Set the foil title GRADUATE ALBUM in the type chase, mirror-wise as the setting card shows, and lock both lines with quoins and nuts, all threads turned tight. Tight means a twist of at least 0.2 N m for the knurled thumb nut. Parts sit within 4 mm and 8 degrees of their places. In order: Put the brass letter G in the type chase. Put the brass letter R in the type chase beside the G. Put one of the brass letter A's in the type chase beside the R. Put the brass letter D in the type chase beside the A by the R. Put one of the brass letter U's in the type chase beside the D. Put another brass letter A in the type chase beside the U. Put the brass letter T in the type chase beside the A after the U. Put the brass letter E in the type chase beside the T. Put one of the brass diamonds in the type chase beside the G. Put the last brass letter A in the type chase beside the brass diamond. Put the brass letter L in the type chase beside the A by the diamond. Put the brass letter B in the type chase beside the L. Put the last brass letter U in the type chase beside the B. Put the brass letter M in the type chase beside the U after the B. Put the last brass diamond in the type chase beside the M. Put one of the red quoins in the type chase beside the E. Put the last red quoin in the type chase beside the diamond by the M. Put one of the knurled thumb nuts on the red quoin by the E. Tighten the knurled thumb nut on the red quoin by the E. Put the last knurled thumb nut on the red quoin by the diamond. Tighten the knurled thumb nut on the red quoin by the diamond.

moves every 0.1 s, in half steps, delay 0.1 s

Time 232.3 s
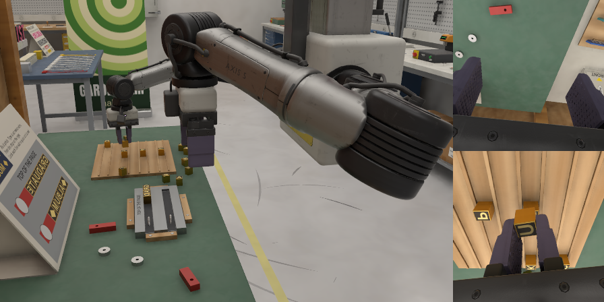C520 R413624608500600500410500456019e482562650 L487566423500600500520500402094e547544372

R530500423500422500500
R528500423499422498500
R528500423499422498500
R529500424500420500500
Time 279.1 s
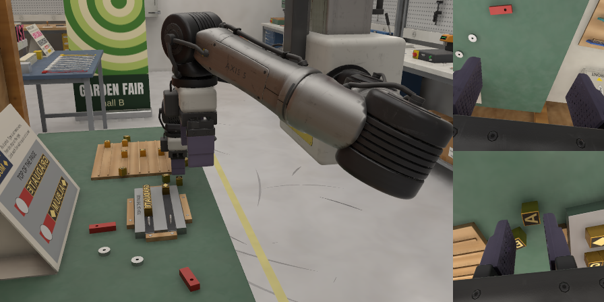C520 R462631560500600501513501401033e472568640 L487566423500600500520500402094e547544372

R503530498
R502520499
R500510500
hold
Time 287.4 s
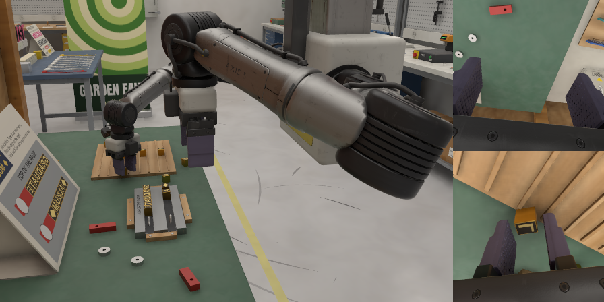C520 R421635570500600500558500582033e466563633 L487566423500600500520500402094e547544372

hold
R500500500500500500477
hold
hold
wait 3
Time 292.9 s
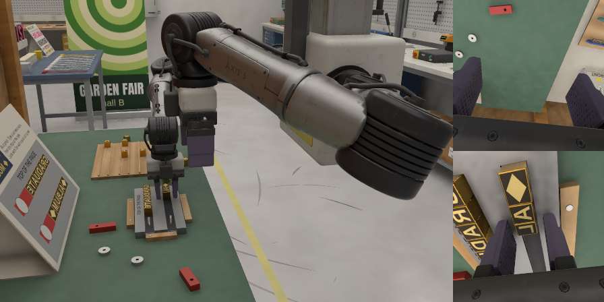C520 R458634527500600500598500520033e453567605 L487566423500600500520500402094e547544372

R494472531501552502500
R492480543501574502500
R491488549500586500500
R491494549500592500500e521500550
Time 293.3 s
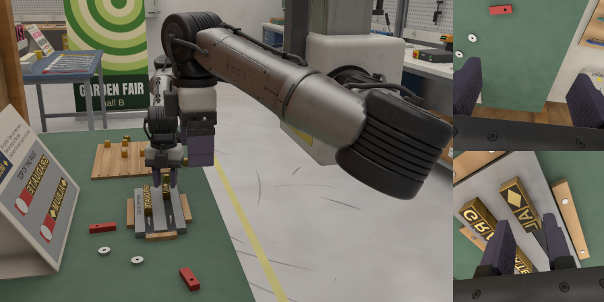C520 R457628532499600501599501485033e455565612 L487566423500600500520500402094e547544372

R491498546500596500500e522502547
R490500544500596500500e522502543
R492500543500596500500
R491500542500596500500
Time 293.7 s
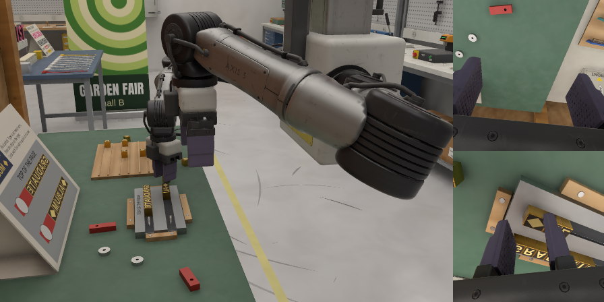C520 R455627542500600500565500424033e460565622 L487566423500600500520500402094e547544372

R491500542500596500500
R493500541502596499500
R492500543500596500500e525496536
R491500546501596502500
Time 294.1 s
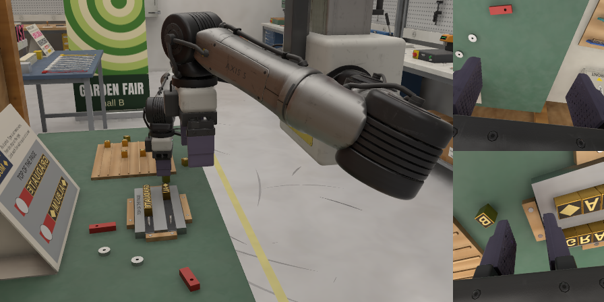C520 R453627552500600501499501400033e465567631 L487566423500600500520500402094e547544372

R490500547501596502500
R492502548500590500500
R491504549500584500500
R492508543500566500500
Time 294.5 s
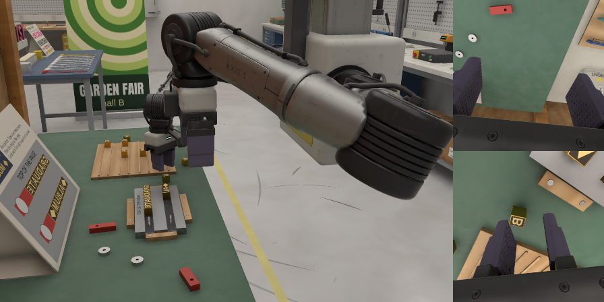C520 R451627562500600501434501425033e472567639 L487566423500600500520500402094e547544372

R494512531500542500500
R496508514500524500500
R497504504
hold
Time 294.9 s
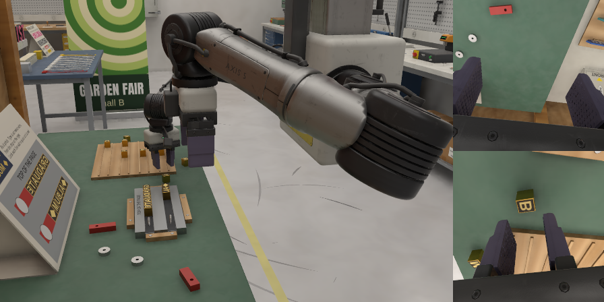C520 R450629569501600501412501453033e476568644 L487566423500600500520500402094e547544372

hold
hold
R502506499
R503516496
R504528495499498503500
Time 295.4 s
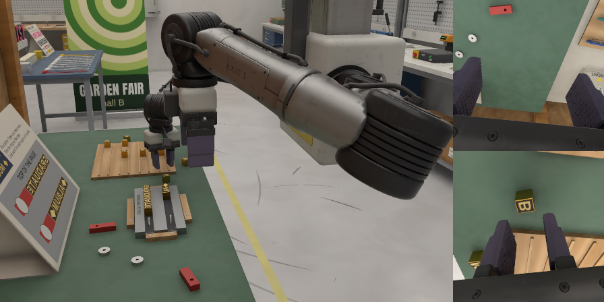C520 R450630569501600501411501454033e476569644 L487566423500600500520500402094e547544372

R504534495e497510495
R503530498e497508495
R500522500e498506497
hold
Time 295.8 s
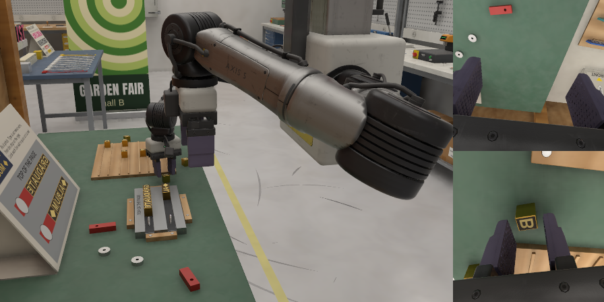C520 R451636568500600500412500453033e476570643 L487566423500600500520500402094e547544372

hold
hold
R500500500500500500477
hold
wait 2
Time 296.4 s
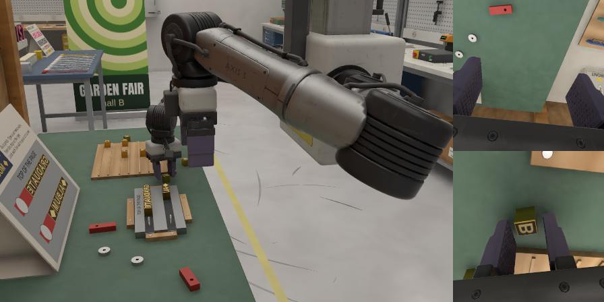C520 R451637568499600500412500453033e476571643 L487566423500600500520500402094e547544372

hold
hold
hold
hold
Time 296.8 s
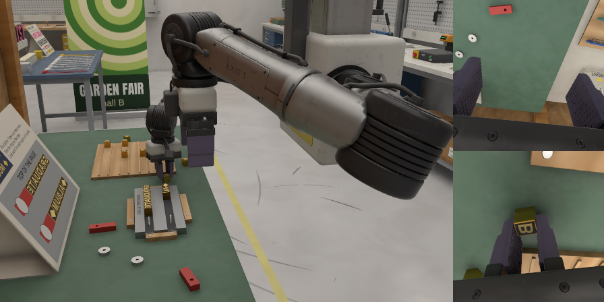C520 R451637568499600500412500453019e476571643 L487566423500600500520500402094e547544372

R500492500
R500476500
R500456496500492500500
R501440486500478500500
R504446470499456498500
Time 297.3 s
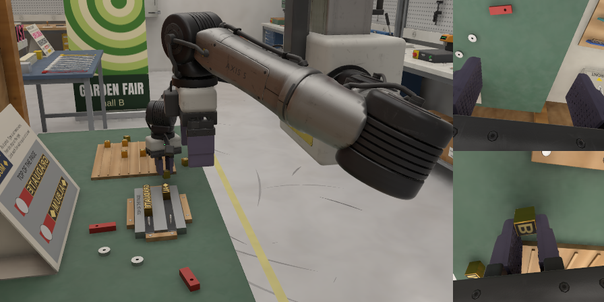C520 R451632567499600500413500451019e476569643 L487566423500600500520500402094e547544372

R509466454499432498500
R509484447500416500500e464490460
R509494447500412500500e464492456
R509498451500410500500e468496459
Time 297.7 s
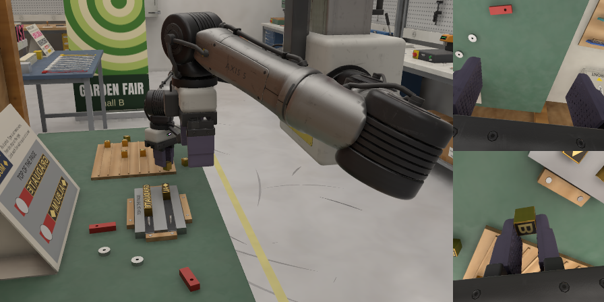C520 R452624559500600500444500417019e470566638 L487566423500600500520500402094e547544372

R509500454500410500500e470496459
R509500454500410500500
R508500457499410498500
R508500457499408498500
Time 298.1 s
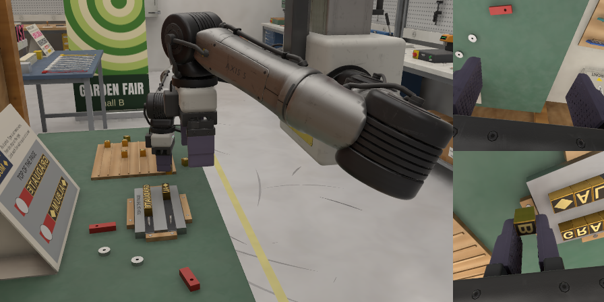C520 R454624548500600500509500400019e463565629 L487566423500600500520500402094e547544372

R508498457500408500500
R510500456500408500500e476490456
R509500454498410501500e477488455
R508498452498410501500
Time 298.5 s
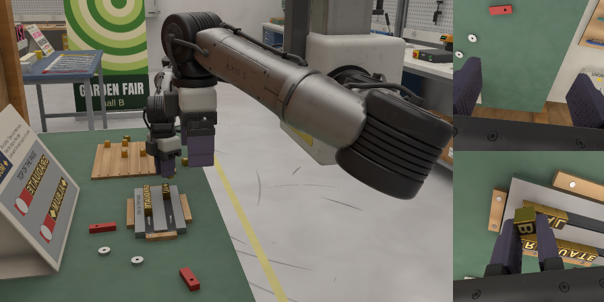C520 R456624539501600500570499429019e458565620 L487566423500600500520500402094e547544372

R509500451500410500500
R510502448500414500500
R509506447500422500500
R508510457500440500500
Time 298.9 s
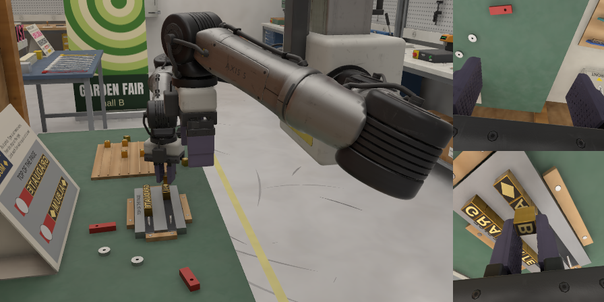C520 R458624528501600500599499487019e454564609 L487566423500600500520500402094e547544372

R505512472500462500500e491502468
R502510487498480501500e497500486
R501506497e499496494
R500502500500498500500e499496498
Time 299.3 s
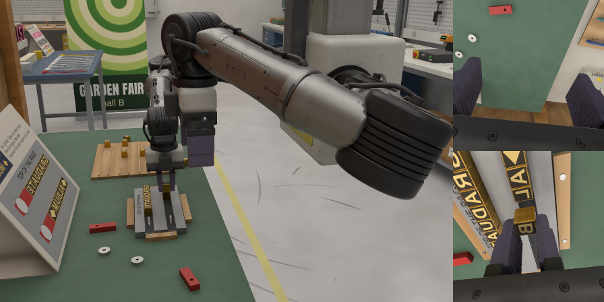C520 R459627522500600500598500520019e451564601 L487566423500600500520500402094e547544372

hold
R500498500
R500504500
R501514502
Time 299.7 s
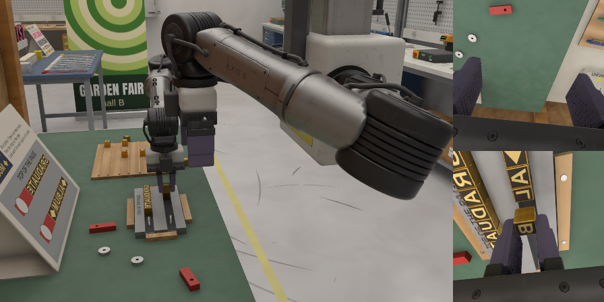C520 R459627521501600500598499520019e451564601 L487566423500600500520500402094e547544372

R503522501
R502524499
R500522500
R498516501
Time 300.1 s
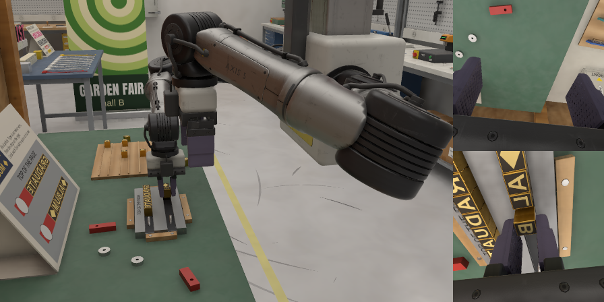C520 R459631521501600500598499520019e451566601 L487566423500600500520500402094e547544372

R499510503
R499506503
R500504504
R498502505
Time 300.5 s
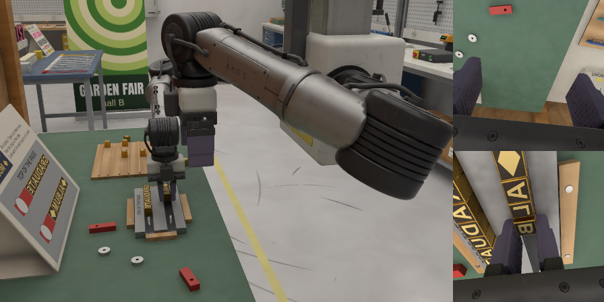C520 R459634522501600500598500520019e452568601 L487566423500600500520500402094e547544372

hold
R499500503
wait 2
R499502503501500502514
hold
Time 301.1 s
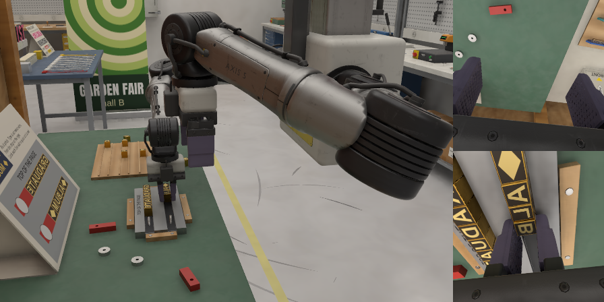C520 R459634522501600500598499520019e452568602 L487566423500600500520500402094e547544372

hold
hold
hold
hold
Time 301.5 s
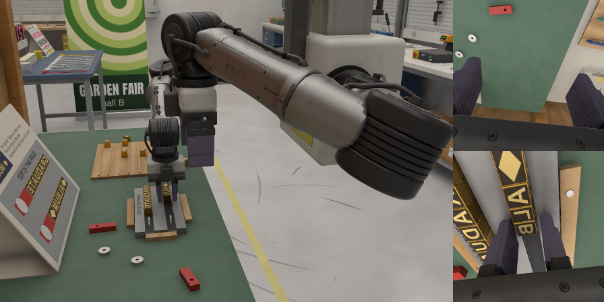C520 R459634523500600500598500520032e452568602 L487566423500600500520500402094e547544372

R500492500
R499476503
R490468526500498500500
R474470560500494500500
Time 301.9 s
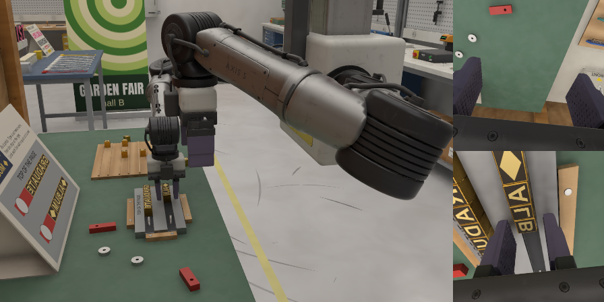C520 R459632523500600500598500520033e452567602 L487566423500600500520500402094e547544372

R460480593502492499500
R453490616502492499500
R447496626500490500500e554480609
R447500626500486500500e559482602
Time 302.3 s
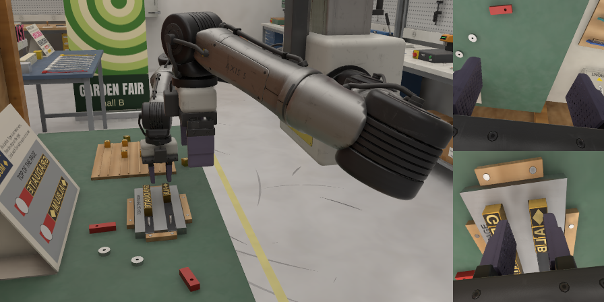C520 R451627541500600500597500525033e458563620 L487566423500600500520500402094e547544372

R447500626500486500500e563488593
R447500626500486500500e564490581
R449500625500484500500
R447500626501484502500
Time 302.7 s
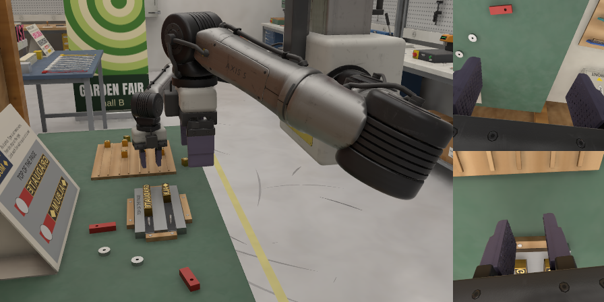C520 R440627569500600500594500535033e472559641 L487566423500600500520500402094e547544372

R447498626503484501500
R447498626502484499500
R447500626500484500500e538494531
R447500626501484502500e532494524
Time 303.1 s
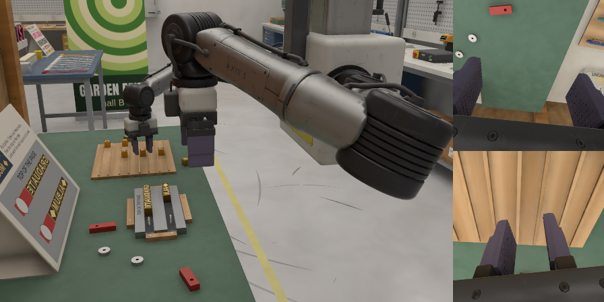C520 R429627596501600500589499546033e484559652 L487566423500600500520500402094e547544372

R447498626501484502500e523498517
R447498626501484502500e512500509
R444498625501486502500e500504500
R444498625501488502500e490502494
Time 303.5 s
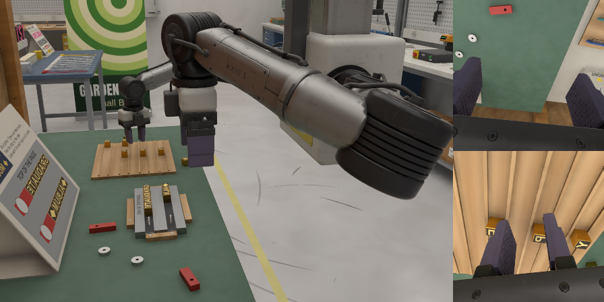C520 R418627624500600500583500556033e489558656 L487566423500600500520500402094e547544372

R447502619500490500500
R451502610503490501500
R463506585503492501500
R475512553
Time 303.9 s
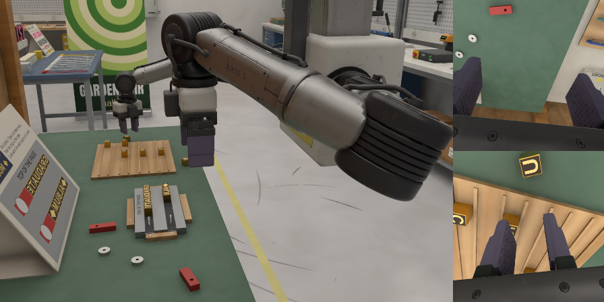C520 R407627650500600500578500563033e486560653 L487566423500600500520500402094e546544372

R487512526
hold
R497502499
hold
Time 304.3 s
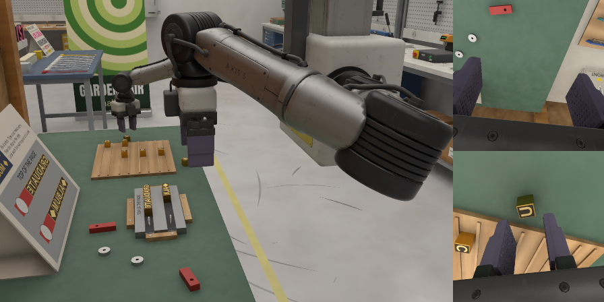C520 R404629658500600500577500564033e482562651 L487566423500600500520500402094e546544372

hold
hold
R499508498500498500500
R499516498
R501528497
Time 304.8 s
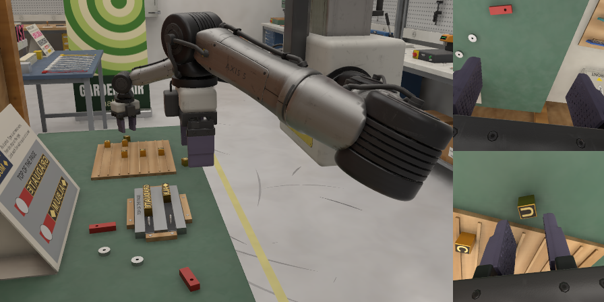C520 R403629658500600501576500565033e482562650 L487566423500600500520500402094e546544372

R503538496497500499500
R503534498
R502522499500500500500
hold
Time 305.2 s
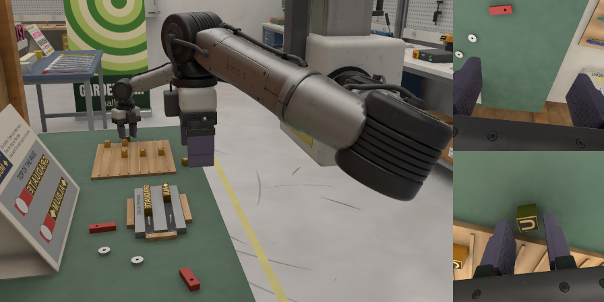C520 R404636657500600499576500565033e481565649 L487566423500600500520500402094e546544372

R500502500
hold
hold
R500500500500500500477
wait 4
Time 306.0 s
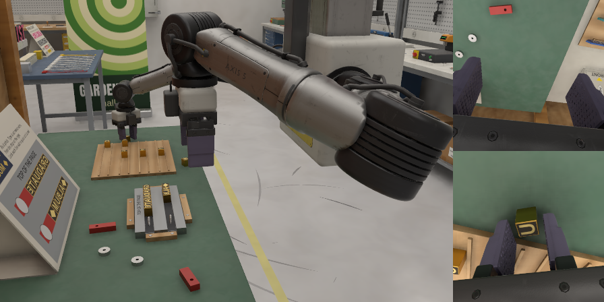C520 R404637657500600500576500565033e481565649 L487566423500600500520500402094e546544372

hold
hold
hold
R500492500
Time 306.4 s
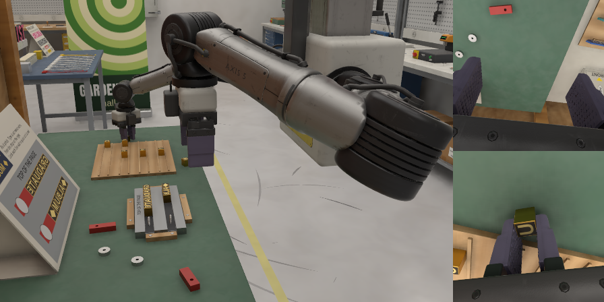C520 R404637657500600500576500565019e481565649 L487566423500600500520500402094e546544372

R500476500
R503458496
R506442490e513470515
R516446463500502500500e523468521
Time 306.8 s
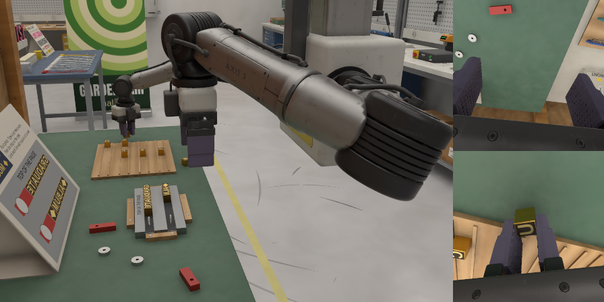C520 R404631656500600500576500565019e482563650 L487566423500600500520500402094e546544372

R529464424500506500500e530476525
R544486395499508498500e529484523
R552496379499510498500
R552498372499512498500
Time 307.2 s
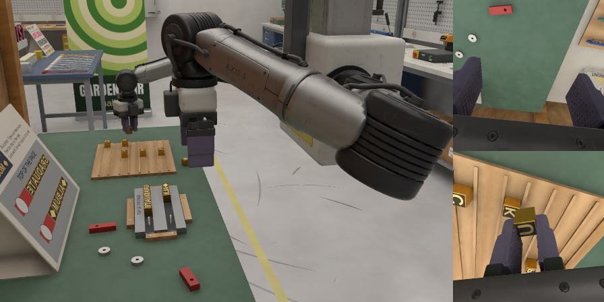C520 R411624639500600500579500561019e488558655 L487566423500600500520500402094e547544372

R554500371499514498500
R555502369500514500500
R553502369498514501500
R553500369497516499500e469496478
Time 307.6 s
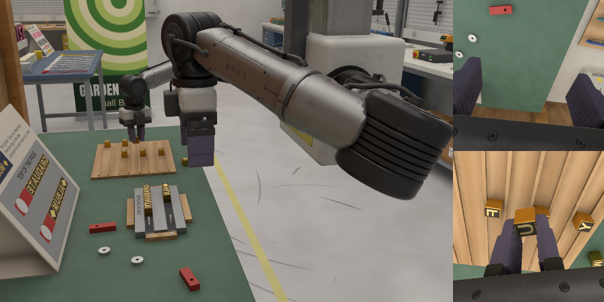C520 R423624611500600501585500553019e489558656 L487566423500600500520500402094e547544372

R554500371499516498500e460494470
R553500369499516498500e450496459
R553502369499516498500
R553500369499516498500
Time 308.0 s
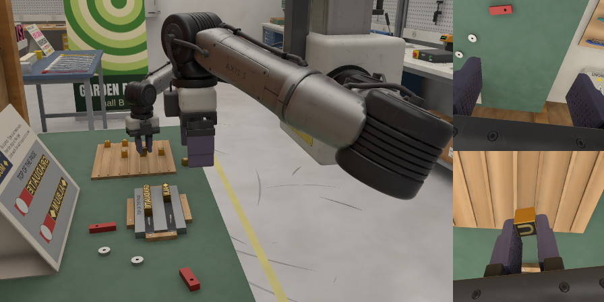C520 R434624584500600500590500543019e481557650 L487566423500600500520500402094e547544372

R552502372500516500500
R554500371500514500500
R554500371499514498500e434504411
R554500371499514498500e436506398
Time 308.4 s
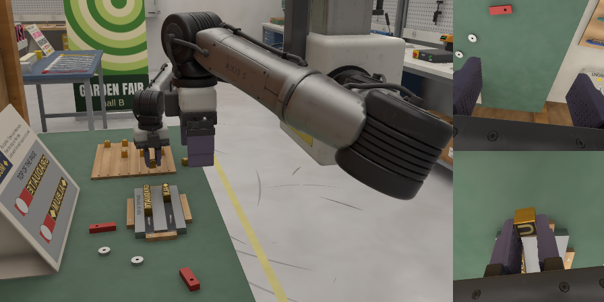C520 R446624556500600501595500532019e467559635 L487566423500600500520500402094e546544372

R552500372500512500500e441510391
R552502377498510501500e450510386
R548506386500508500500
R536508413499506498500
